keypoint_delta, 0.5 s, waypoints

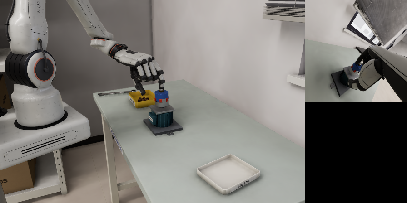R -18 360 1056, 32 93 -19, 81 -38 -45, 47, tips 21 19 177, 21 113 178, 9 62 105, -14 57 94, -31 55 84. Camera 1314, -1 37 93, 100 4 0

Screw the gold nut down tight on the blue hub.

R511502478504499500497502504t500499500i500499500m500500500r500500500l500500500
